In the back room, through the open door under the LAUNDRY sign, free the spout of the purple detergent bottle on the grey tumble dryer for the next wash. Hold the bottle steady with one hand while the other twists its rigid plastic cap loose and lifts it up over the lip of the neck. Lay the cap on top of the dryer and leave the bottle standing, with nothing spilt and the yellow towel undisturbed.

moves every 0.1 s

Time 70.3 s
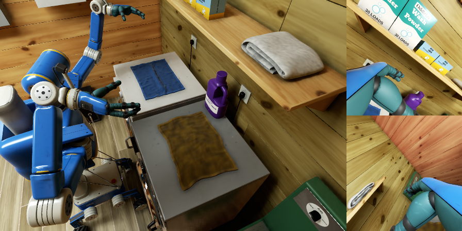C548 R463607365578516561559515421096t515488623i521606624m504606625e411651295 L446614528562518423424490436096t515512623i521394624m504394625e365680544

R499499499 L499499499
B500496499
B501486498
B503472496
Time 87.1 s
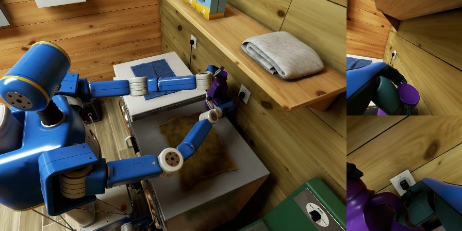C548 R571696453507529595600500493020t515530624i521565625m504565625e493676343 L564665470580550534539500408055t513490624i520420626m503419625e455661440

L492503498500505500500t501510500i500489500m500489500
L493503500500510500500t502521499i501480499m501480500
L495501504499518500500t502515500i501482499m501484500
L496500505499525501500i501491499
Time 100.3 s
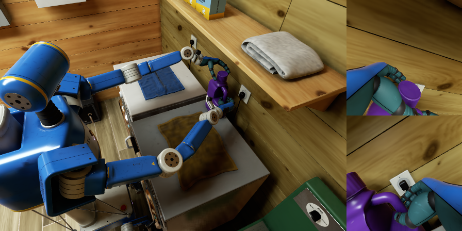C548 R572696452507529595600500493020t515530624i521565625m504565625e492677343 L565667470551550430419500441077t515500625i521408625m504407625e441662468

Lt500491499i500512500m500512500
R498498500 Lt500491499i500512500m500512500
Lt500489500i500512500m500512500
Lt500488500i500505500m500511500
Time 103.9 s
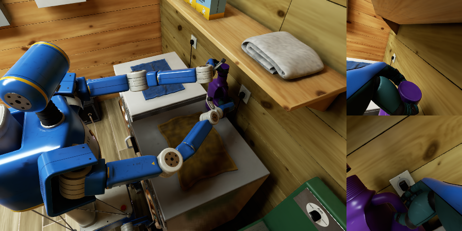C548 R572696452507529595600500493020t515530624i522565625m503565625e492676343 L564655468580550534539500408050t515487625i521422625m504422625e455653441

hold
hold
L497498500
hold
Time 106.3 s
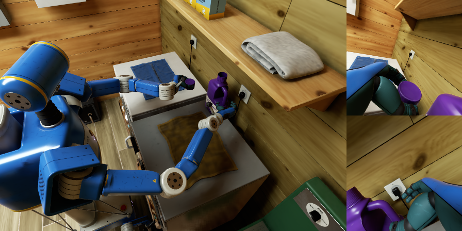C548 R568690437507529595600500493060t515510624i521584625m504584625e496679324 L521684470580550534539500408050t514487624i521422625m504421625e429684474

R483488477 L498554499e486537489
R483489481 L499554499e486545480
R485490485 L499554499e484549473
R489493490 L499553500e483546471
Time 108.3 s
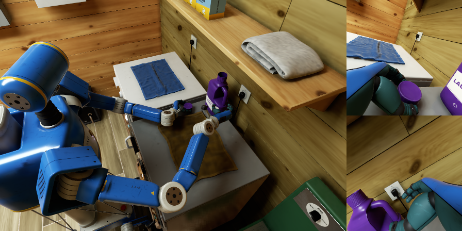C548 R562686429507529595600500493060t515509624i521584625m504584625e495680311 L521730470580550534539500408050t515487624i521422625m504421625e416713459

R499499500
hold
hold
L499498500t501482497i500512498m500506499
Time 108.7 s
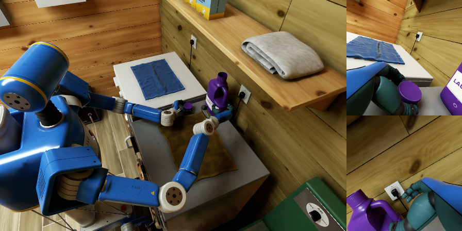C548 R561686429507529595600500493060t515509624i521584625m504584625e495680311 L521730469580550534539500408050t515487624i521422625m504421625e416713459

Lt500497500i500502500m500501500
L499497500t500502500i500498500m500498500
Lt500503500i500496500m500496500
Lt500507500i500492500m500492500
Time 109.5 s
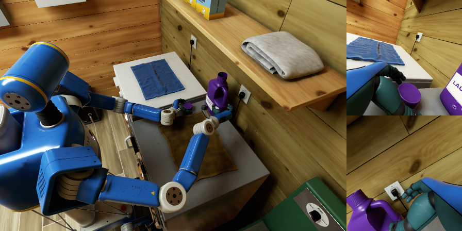C548 R562686429507529595600500493060t515509624i521584625m504584625e495680311 L520727469580550534539500408082t515502624i521405626m504405625e416713459

L495478497t500499500
L490471495e499501500
L484467493e496504497
L477467490e491510493
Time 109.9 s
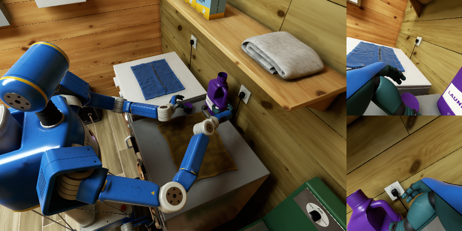C548 R562686429507529595600500493060t515509624i521584625m504584625e495680311 L516716467580550533539500408082t515502624i521405626m504405625e415714460

L471469489e489512492
L469473488e488515488
L470475488e489516483
L474480489e491516480
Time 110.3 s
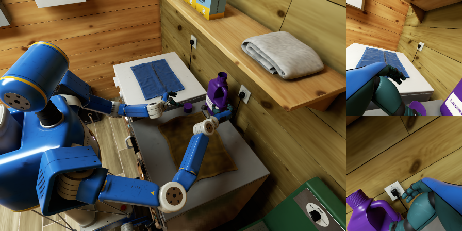C548 R561686429507529595600500493060t515509624i521584625m504584625e495680311 L504706463580550533538500408082t515502624i521405626m504405625e410719455

L479484491e493513481
L485488494e495509485
L490491496e498506489
Le499503494
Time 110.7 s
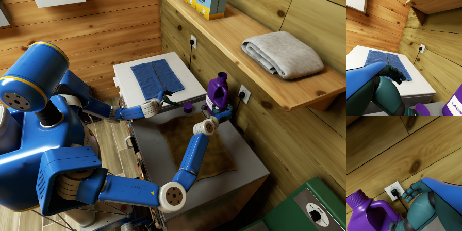C548 R561686429507529595600500493060t515509624i521584625m504584625e495680311 L499702460580550533539500408082t515502624i521405626m504405625e407723449

hold
hold
hold
hold
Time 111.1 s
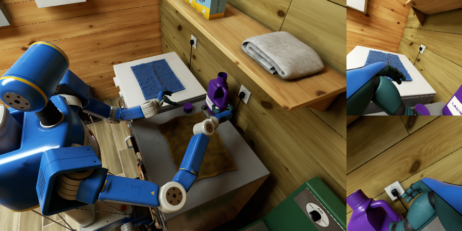C548 R562686429507529595600500493060t515509624i521584625m504584625e495680311 L499702460580550534539500408082t515502624i521405626m504405625e407724448

hold
hold
L501499499
hold
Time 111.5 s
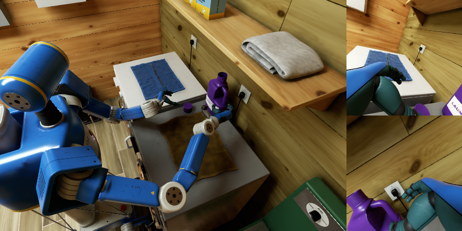C548 R562686429507529595600500493060t515509624i521584625m504584625e495680311 L499702460580550534539500408082t515502624i521405626m504405625e407724448

hold
hold
hold
hold
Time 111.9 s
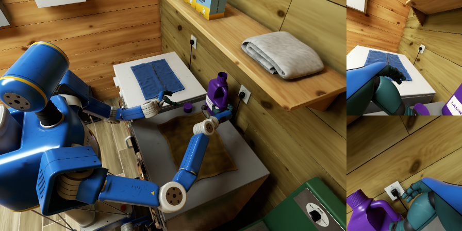C548 R562686429507529595600500493060t515509624i521584625m504584625e495680311 L500702460580550534539500408082t515502624i521405626m504405625e407724448

hold
hold
hold
hold
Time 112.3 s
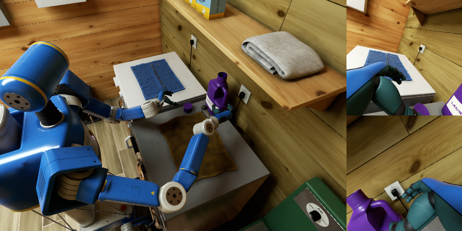C548 R562686429507529595600500493060t515509624i521584625m504584625e495680311 L500702460580550534539500408082t515502624i521405626m504405625e407724448

hold
hold
hold
hold
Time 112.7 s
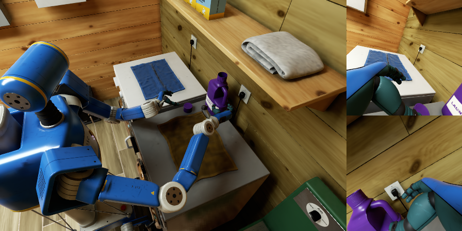C548 R562686429507529595600500493060t515509624i521584625m504584625e495680311 L500702460580550534539500408082t515502624i521405626m504405625e407724448

hold
hold
hold
hold
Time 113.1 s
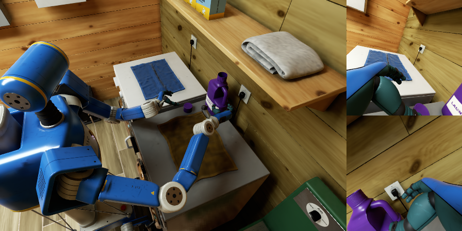C548 R562686429507529595600500493060t515509624i521584625m504584625e495680311 L500702460580550534539500408082t515502624i521405626m504405625e407724448

done
